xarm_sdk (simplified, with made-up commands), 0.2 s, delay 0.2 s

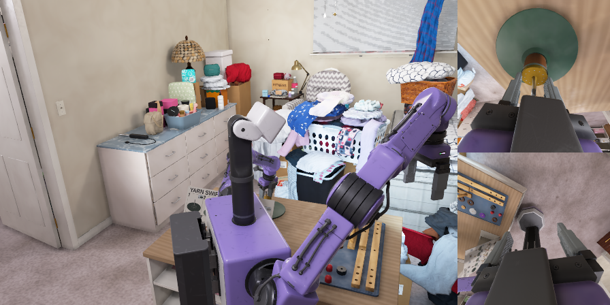R 497 -132 1339, 0 0 -100, 0 -100 0, 94. L 347 789 883, -9 23 -97, -92 -38 0, 47. Base. Camera -139 -860 1770, 17 92 -34, 98 -20 -6
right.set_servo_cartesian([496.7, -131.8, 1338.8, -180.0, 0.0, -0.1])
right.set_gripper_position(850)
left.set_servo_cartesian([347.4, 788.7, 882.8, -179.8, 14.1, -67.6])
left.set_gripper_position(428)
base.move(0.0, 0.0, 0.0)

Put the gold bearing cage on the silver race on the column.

right.set_servo_cartesian([497.0, -132.0, 1338.6, -180.0, 0.0, -0.1])
left.set_servo_cartesian([348.8, 786.1, 884.6, -179.8, 14.1, -67.5])
left.set_gripper_position(555)
